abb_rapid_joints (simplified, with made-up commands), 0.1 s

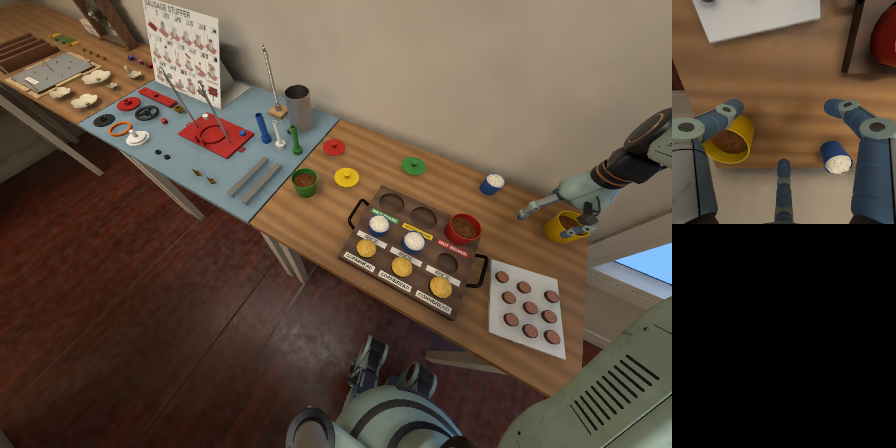R joints 9 33 73 2 64 -69, 567 -86 107, 0 0 -100, 51 86 0, 101, tips 0 -59 146, 51 29 147, -50 29 147. Torso joints 203. Base. Camera 33 242 613, 42 24 -88, 50 -87 0
MoveAbsJ [8.6,32.7,72.8,1.9,64.3,-68.6], v10, fine, tool0;
g_MoveTo 100.7;
Set_thumb [0.0,-58.6,146.3];
Set_index [50.6,29.0,146.5];
Set_middle [-50.5,29.0,146.6];
Set_torso [202.6];
Set_base [0.0,0.0,0.0];

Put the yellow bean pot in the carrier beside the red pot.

MoveAbsJ [12.4,39.3,61.0,2.4,69.3,-72.2], v500, fine, tool0;
g_MoveTo 101.5;
Set_thumb [0.0,-58.8,146.3];
Set_index [51.3,29.7,146.3];
Set_middle [-51.1,28.8,146.4];
Set_base [-0.2,-0.2,0.0];
